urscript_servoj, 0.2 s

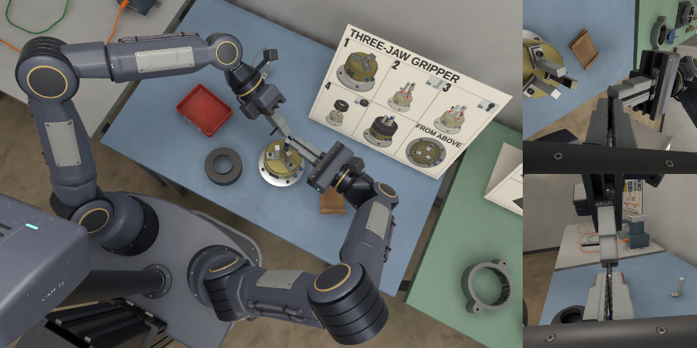R joints 38 17 13 111 60 82 47, 415 -180 1119, 21 97 -8, 98 -21 0, 4. L joints -15 36 25 83 17 56 15, 424 -143 1137, -17 -74 -65, -14 -64 76, 4. Torso joints 520. Base. Camera 120 -241 1915, 23 12 -96, 46 -89 0
servoj([0.6687, 0.3050, 0.2227, 1.9387, 1.0517, 1.4361, 0.8183]) # right
rq_move(245) # right
servoj([-0.2544, 0.6275, 0.4395, 1.4535, 0.3043, 0.9851, 0.2632]) # left
rq_move(245) # left
set_torso([0.520])
set_base([0.000, 0.000, 0.0000])

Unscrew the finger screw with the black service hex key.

servoj([0.6703, 0.3048, 0.2216, 1.9371, 1.0517, 1.4375, 0.8190]) # right
rq_move(189) # right
servoj([-0.2550, 0.6276, 0.4385, 1.4515, 0.3018, 0.9913, 0.2635]) # left
rq_move(255) # left
set_base([0.000, 0.000, -0.0003])
